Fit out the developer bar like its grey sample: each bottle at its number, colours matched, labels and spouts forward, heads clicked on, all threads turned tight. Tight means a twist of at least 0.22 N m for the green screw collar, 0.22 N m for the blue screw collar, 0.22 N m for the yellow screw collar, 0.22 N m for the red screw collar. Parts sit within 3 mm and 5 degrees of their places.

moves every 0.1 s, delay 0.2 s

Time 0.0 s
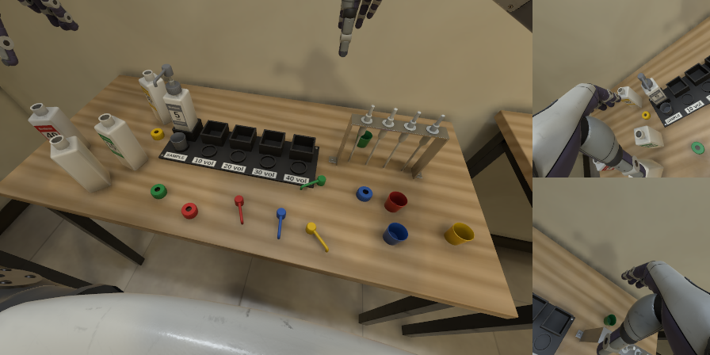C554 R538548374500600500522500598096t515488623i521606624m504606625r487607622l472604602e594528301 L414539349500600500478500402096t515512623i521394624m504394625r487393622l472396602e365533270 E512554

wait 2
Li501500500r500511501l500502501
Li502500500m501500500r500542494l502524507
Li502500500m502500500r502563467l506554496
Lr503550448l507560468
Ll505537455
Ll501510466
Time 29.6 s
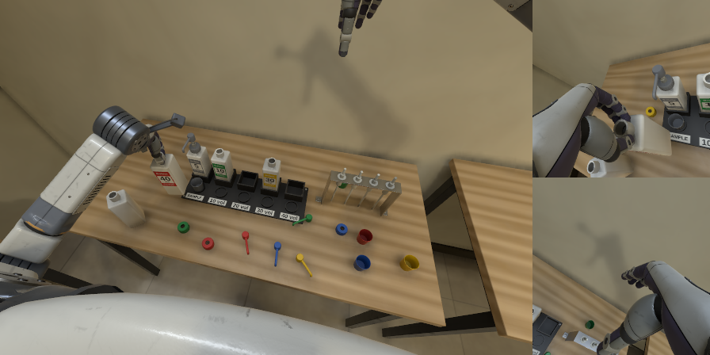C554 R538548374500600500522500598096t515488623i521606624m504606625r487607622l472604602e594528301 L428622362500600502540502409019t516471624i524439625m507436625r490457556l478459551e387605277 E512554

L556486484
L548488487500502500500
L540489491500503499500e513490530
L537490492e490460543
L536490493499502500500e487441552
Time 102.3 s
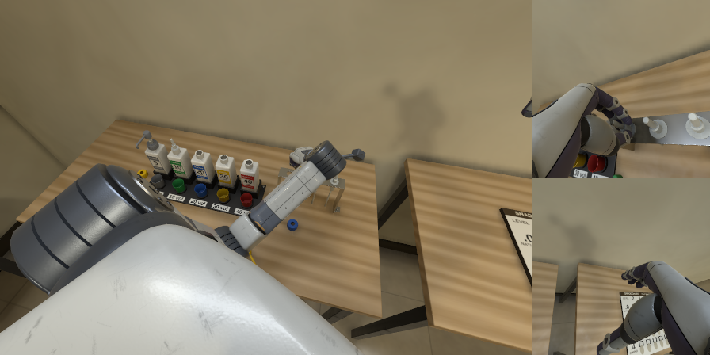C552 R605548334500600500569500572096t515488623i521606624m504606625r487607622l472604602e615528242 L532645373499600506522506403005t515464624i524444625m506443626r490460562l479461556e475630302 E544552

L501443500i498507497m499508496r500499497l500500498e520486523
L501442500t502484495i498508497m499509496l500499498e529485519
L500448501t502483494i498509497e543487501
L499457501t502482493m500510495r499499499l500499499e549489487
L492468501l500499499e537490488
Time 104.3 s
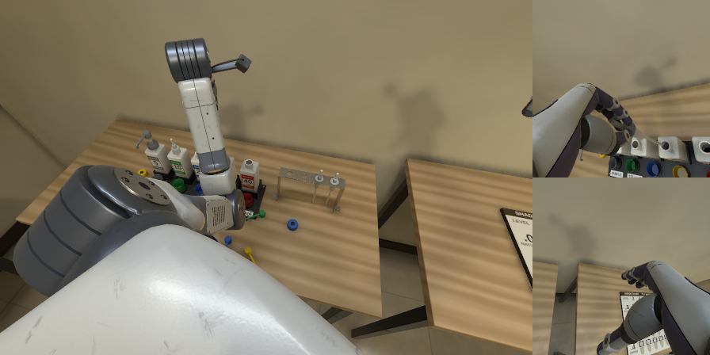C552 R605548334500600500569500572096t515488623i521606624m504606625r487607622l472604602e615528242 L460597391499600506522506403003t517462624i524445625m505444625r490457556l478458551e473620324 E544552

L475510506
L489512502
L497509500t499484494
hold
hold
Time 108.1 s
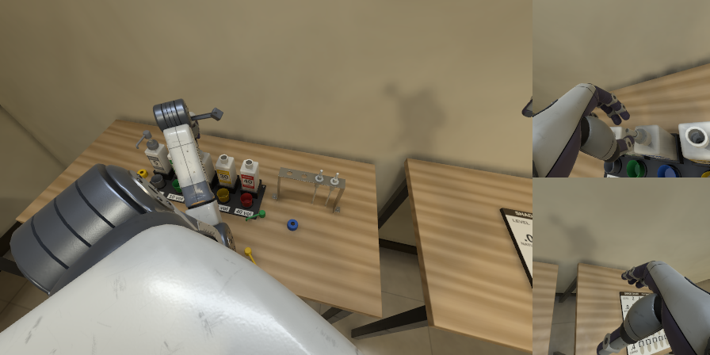C552 R605548334500600500569500572096t515488623i521606624m504606625r487607622l472604602e615528242 L443630396497600507522508403024t515473624i524434625m506434625r490459565l479461559e470630304 E544552

L555499486e472506484
L557501486499501499500e472503491
L559503486499502499500i500499500e473499499
L559504486e481498505
L559503486500502499500t500501500m500499500e497498508
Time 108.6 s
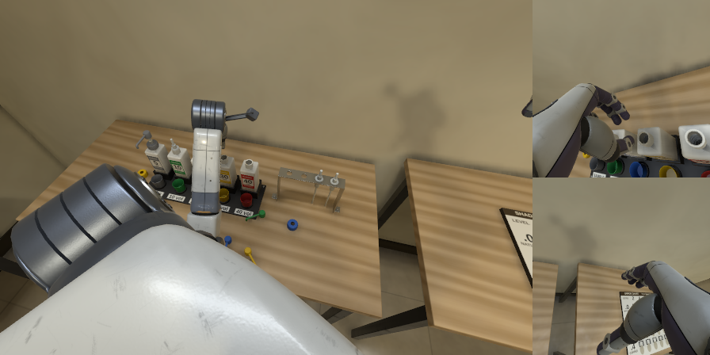C552 R605548334500600500569500572096t515488623i521606624m504606625r487607622l472604602e615528242 L468627390497600507520508402024t515473624i524434625m506434625r490460566l479461559e462632299 E544552

L559502486e514499507
L560502485499502499500e518498510
L560502485499502499500e516496515
L558502486500502499500e519495515
L557503487500502499500e522494515
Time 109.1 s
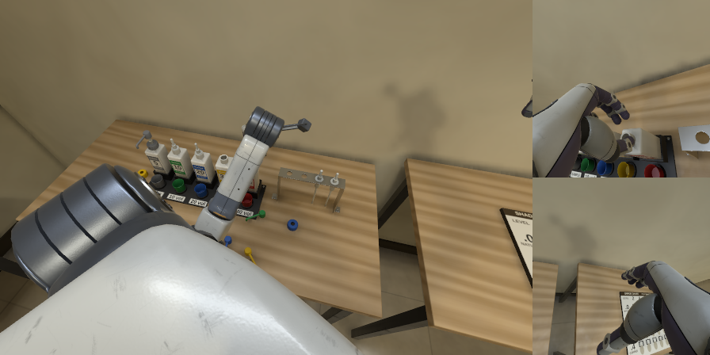C552 R605548334500600500569500572096t515488623i521606624m504606625r487607622l472604602e615528242 L500628382498600507517507402025t515474624i524433625m506433625r490460566l479461559e462631303 E544552

L558503486499502499500i500499500e529493510
L556502486e536494503
L551503487500502499500e534495498
L541507490e526497496
L527511493e515498495
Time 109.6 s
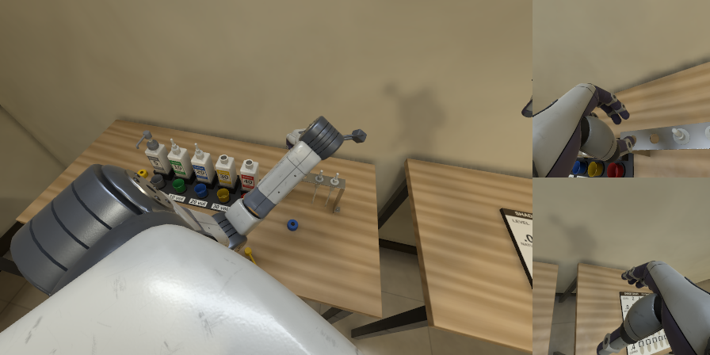C552 R605548334500600500569500572096t515488623i521606624m504606625r487607622l472604602e615528242 L532630374499600506515507401026t515474624i524433625m506433625r490460566l479461559e476627309 E544552

L512515497
L503513499
L500507500
hold
hold
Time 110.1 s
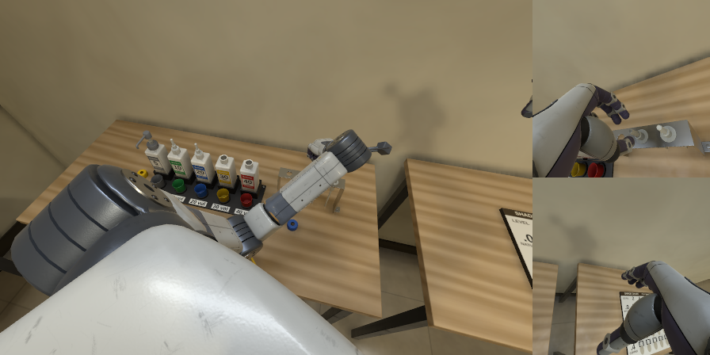C552 R605549334500600500569500572096t515488623i521606624m504606625r487607622l472604602e615529242 L544636371499600507513507401026t515474624i524432625m506433625r490460566l479461559e483627306 E544552

hold
L500507500
L499514500499500500500i500501500
L499518499t501495499i500503499m500503499r500500499
L500519499t500498500i500502500m500502500r499500500e490502501
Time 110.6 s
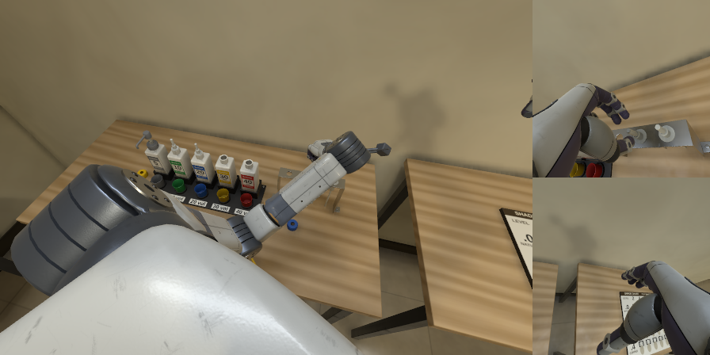C552 R605549334500600500569500572096t515488623i521606624m504606625r487607622l472604602e615529242 L544637371499600507513507401026t515474624i524432625m506433625r490460566l479461559e483627306 E544552

L501517499t501496499i500502499m500502499e488501506
L500515500t501491498i499505499m500505499r500499498l500500498e490501505
L500509500t500499500i500501500m500501500r501500500l500499500e495500502
L500503500t500494499i500503500m500503499r500500498l500499499
Lt499506502i500497501m500497501r500500501l500500501
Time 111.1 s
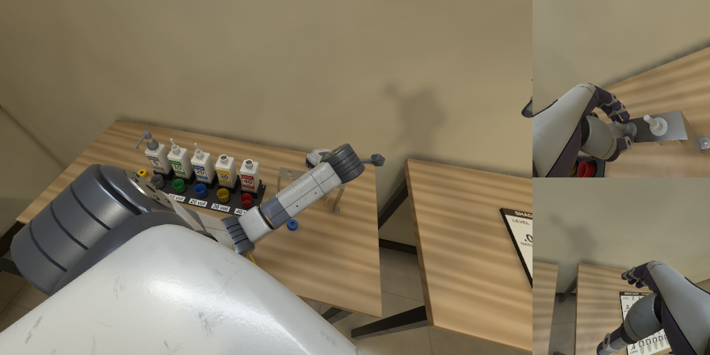C552 R605548334500600500569500572096t515488623i521606624m504606625r487607622l472604602e615528242 L544646370499600506513506401017t516468623i523436624m506436624r490460565l479461559e478628306 E544552

hold
Lt500500501i500503500m500503501r500500502
Lt500496500i500504500m500504500
Lt500495500i500504500m500505500
Lt500496500i500504500m500505500
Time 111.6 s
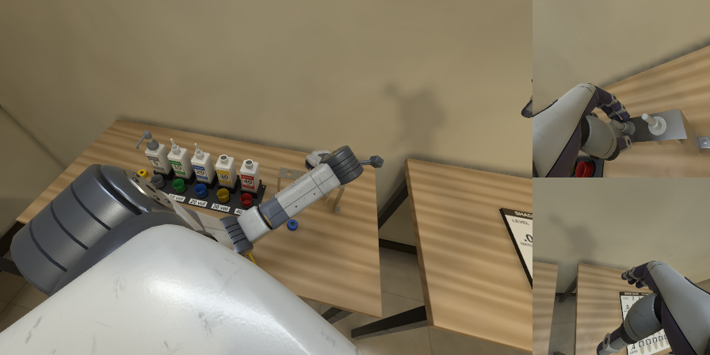C552 R605549334500600500569500572096t515488623i521606624m504606625r487607622l472604602e615529242 L544647370499600506513506401019t515470624i523436625m506436625r490460566l478461559e478628307 E544552

Lt500496500i500504500
Lt500501500i500505500m501500500
Lt500499500i500501500m500501500
Lt501492498i500502499m500504498r500500499
Lt502485495i499504498m499507497r500500497l501500497
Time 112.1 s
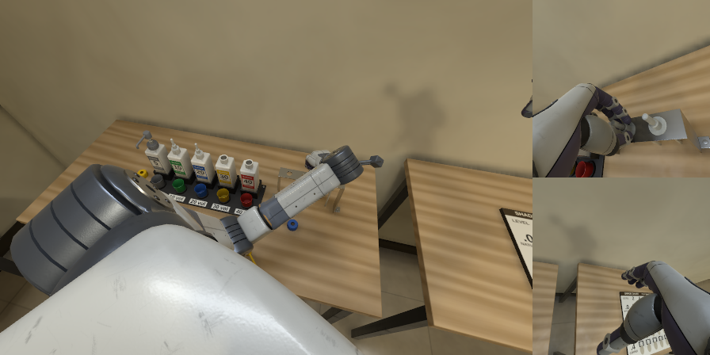C552 R605549334500600500569500572096t515488623i521606624m504606625r487607622l472604602e615529242 L544647370499600506513506401008t515466625i524442626m506442626r490460566l478461559e478628307 E544552

Li499505498
L500498500t501487496i499506498m500507497r500500497
L500488500t500489496r500500497l501499497e497496513
L500474500r500500497e498493520
L500459501t500487496i498507498m499508497r500500497l500500498e507490519
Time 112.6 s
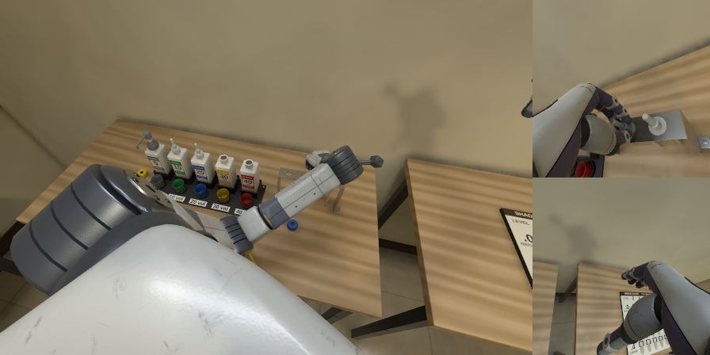C552 R605549334500600500569500572096t515488623i521606624m504606625r487607622l472604602e615529242 L544647370499600506513506401005t516463624i524442625m506442625r490460563l479461557e478628307 E544552

L500448500r500500497l500500498e515488517
L500442500t500486495l500500498e520485520
L501440500t501485494i499507497r500499498l500499498e529485514
L501447500t501483494i499508497m500508496e542490493
L499457500m500509496r500499499l500499499e547493478
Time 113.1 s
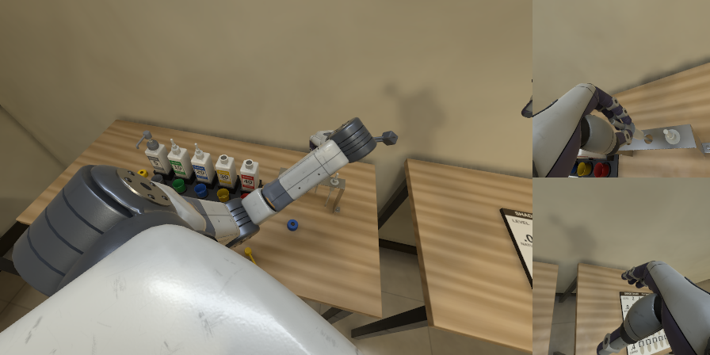C552 R605548334500600500569500572096t515488623i521606624m504606625r487607622l472604602e615528242 L544624370500600506513506401005t516463624i523443625m506443625r490460559l479460553e483622317 E544552

L490468502i498509497r499499499l500499499e535495479
L478477505e519497487
L462485510e503502494
L448491514r500499499e491505499
L440494516e483507504
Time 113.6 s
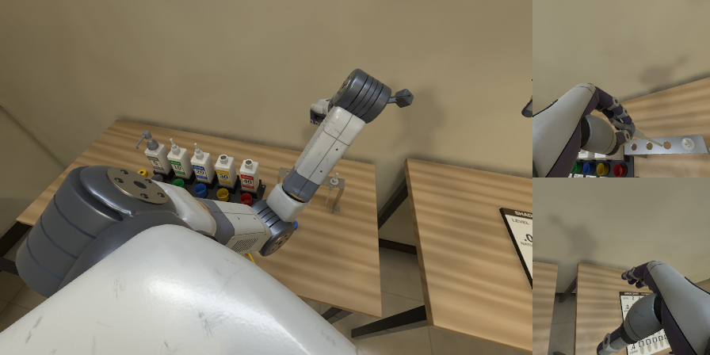C552 R605548334500600500569500572096t515488623i521606624m504606625r487607622l472604602e615528242 L540602372500600506513506401004t516463624i524443625m506443625r490459557l478459551e501618311 E544552

L440496515e479506507
L440497515e478505509
L439497515e477504511
L438497515e476502513
L438497516
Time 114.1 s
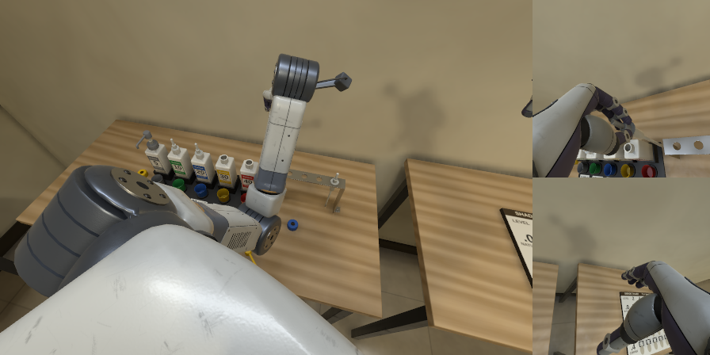C552 R605548334500600500569500572096t515488623i521606624m504606625r487607622l472604602e615528242 L510599379500600506513506401004t516463624i524443625m506443625r490458556l478458551e493621313 E544552

L439496516
L442497515
L449500512
L459504510t500483494r500499500
L474509506500499501500
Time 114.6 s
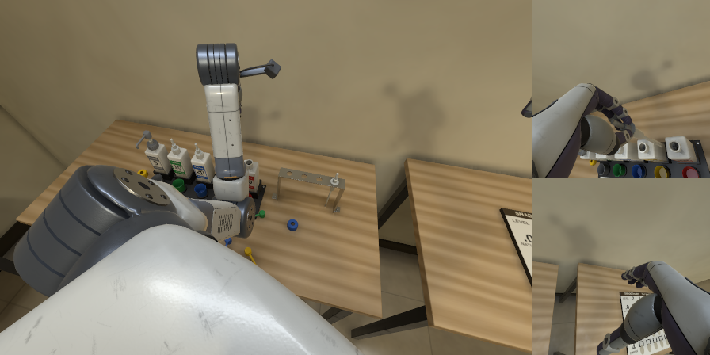C552 R605548334500600500569500572096t515488623i521606624m504606625r487607622l472604602e615529242 L476597387500600506513506401004t516463624i524443625m506443625r490458556l478458551e479621321 E544552

L488512503
L497509501
hold
hold
L500500500
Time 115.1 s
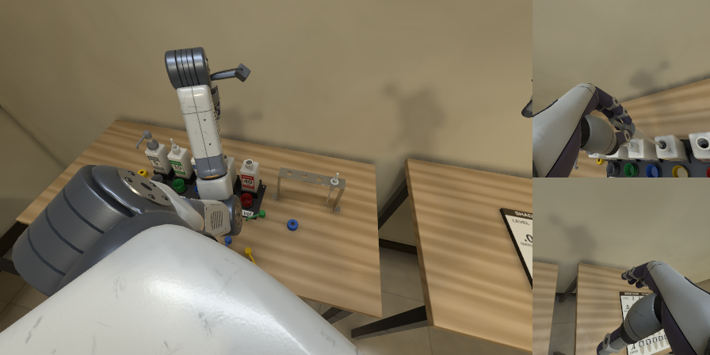C552 R605548334500600500569500572096t515488623i521606624m504606625r487607622l472604602e615528242 L464601391499600505514505401004t516463624i524444625m506443625r490457556l478458551e473622320 E544552

L500501500
L500505499502500500500
L499511499503500500500
L499516499
L500521499
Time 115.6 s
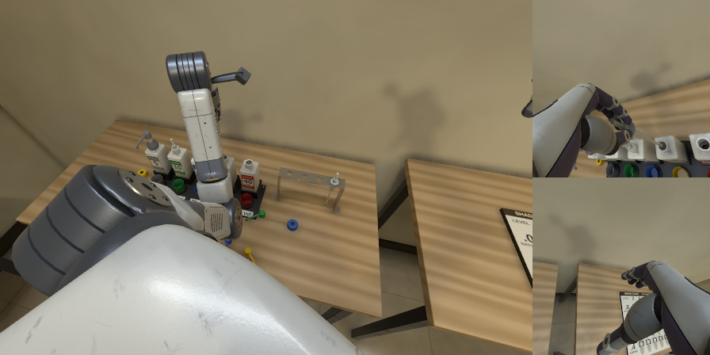C552 R605548334500600500569500572096t515488623i521606624m504606625r487607622l472604602e615528242 L464603390499600507514507401004t516463624i524444625m506443625r490457556l478458551e473623318 E544552

L500533500e491513473
L500543500e472516465
L500551500e458515461
L499552500e455510463
L500547500e459505470
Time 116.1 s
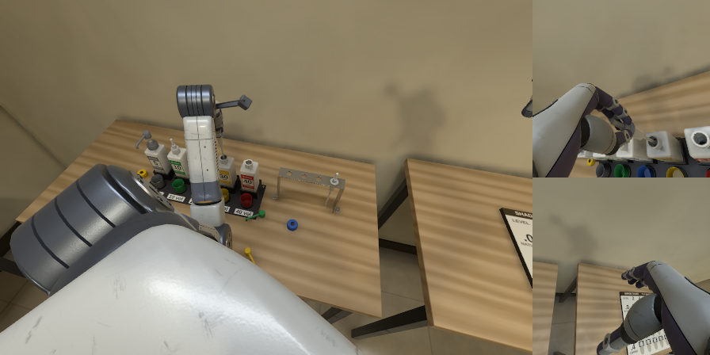C552 R605549334500600500569500572096t515488623i521606624m504606625r487607622l472604602e615528242 L463620390499600508514508401004t516463624i524444625m506443625r490457556l478458551e467629305 E544552

L500539500e465501478
L501528500e478499485
L501519500e485499491
L500509500e491499496
hold
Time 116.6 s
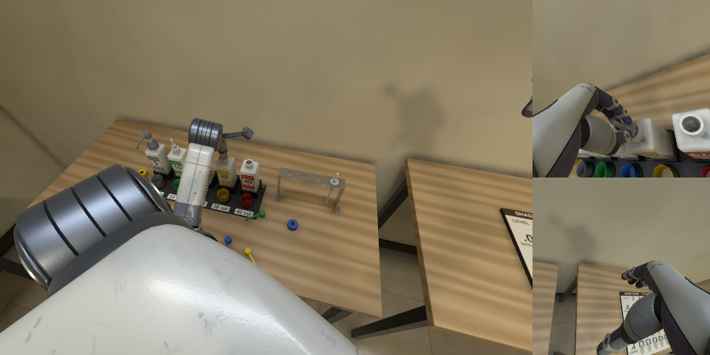C552 R605548334500600500569500572096t515488623i521606624m504606625r487607622l472604602e615529242 L464641390499600508514508401004t516463624i524444625m506443625r490457556l478458551e448632291 E544552

L500501500
hold
Lt499483494
hold
Lt499492497i499504498m500504498
Lt501500500i501500500m500501500
Lt500502500i500498500m500498500
Lt500504500i500496500m500496500
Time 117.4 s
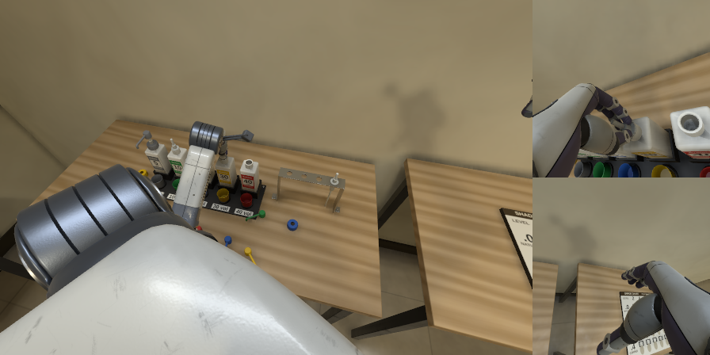C552 R605548334500600500569500572096t515488623i521606624m504606625r487607622l472604602e615528242 L463643390499600508514508401005t515463624i524443625m506443625r490457556l478458551e446632290 E544552

Lt500508500i499491500m500491500r500501502l500501501
Lt499508500m500491500r500502504l501503503
Lt500505500i500495500m500495500r500501503l500502505
Lt500501500i500499500m500499500r500501506l500501503
L500493500m500501500l500500502
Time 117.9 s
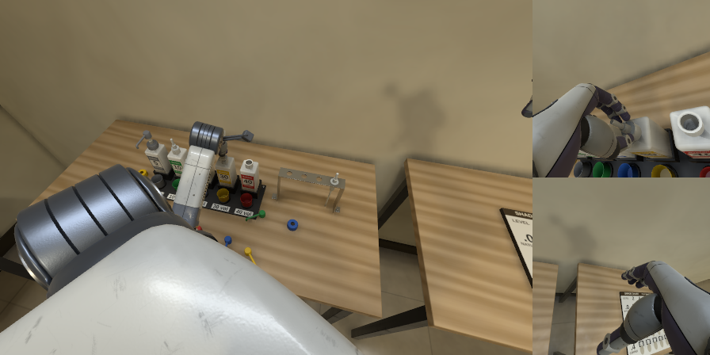C552 R605548334500600500569500572096t515488623i521606624m504606625r487607622l472604602e615528242 L464643390499600508514508401021t515471624i524435625m506435626r490458558l478460552e446632290 E544552

L500482500r500501505l501500502
L501474500r500500502
L502470500r500500502l500500502
L510474498l500500502
L523481494500501500500
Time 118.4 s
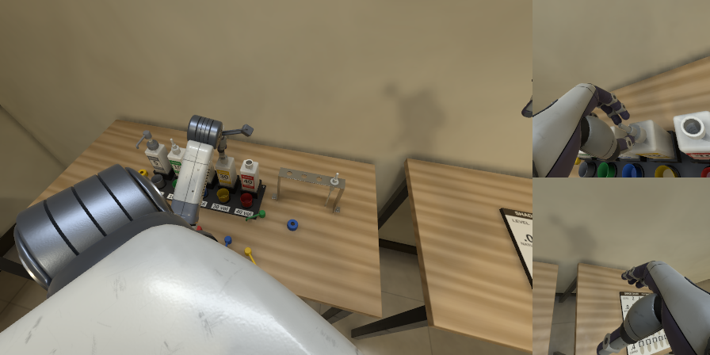C552 R605548334500600500569500572096t515488623i521606624m504606625r487607622l472604602e615528242 L464636390499600508514508401023t515472624i524434625m506434626r490460565l479461557e446631293 E544552

L538488491l500500501
L550495488499501500500
L557499486499502499500e523502505
L560501486e514499508
L559503486500502500500t500501500i500499500m500499500e518498508
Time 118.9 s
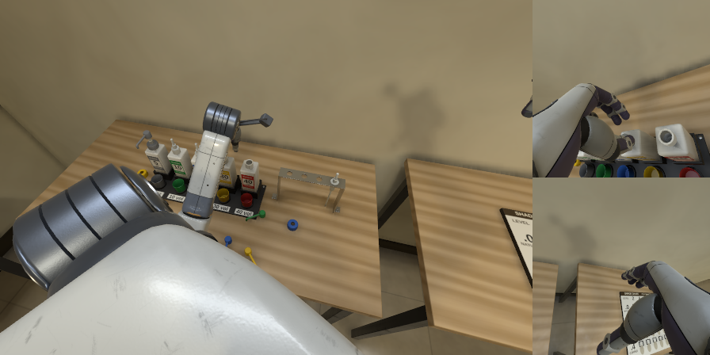C552 R605548334500600500569500572096t515488623i521606624m504606625r487607622l472604602e615528242 L479627387499600508513508401023t515472624i524434625m506434626r490460566l478461559e454631299 E544552

L559503486499502500500e518497512
L560503485499502499500e522496513
L559502486500502500500e521494517
L560502485499502500500t500501500e523493517
L559502486499502500500e526491518
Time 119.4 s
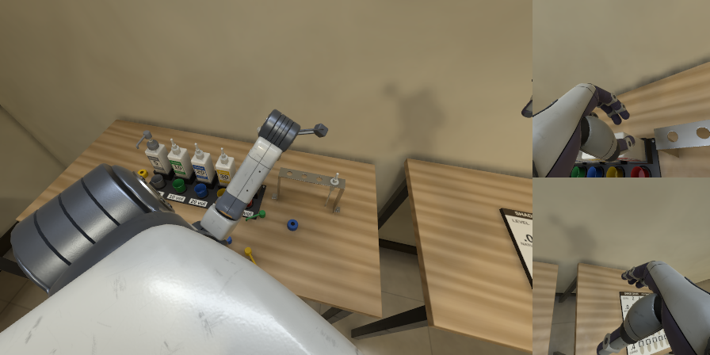C552 R605548334500600500569500572096t515488623i521606624m504606625r487607622l472604602e615528242 L511628379499600508509508401025t515473624i524433625m506433626r490460566l478461559e464630304 E544552

L558503486499502499500m500499500e532492511
L558503486500502499500e538492503
L552504487500502499500
L542507489
L528511493
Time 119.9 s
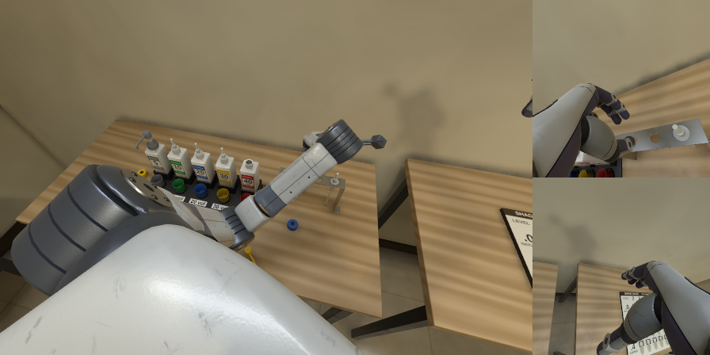C552 R605548334500600500569500572096t515488623i521606624m504606625r487607622l472604602e615528242 L543630371500600507506507400026t515474624i524433625m506432626r490460566l478461559e481625311 E544552

L513514497500501500500
L504513499
L500507500
hold
hold
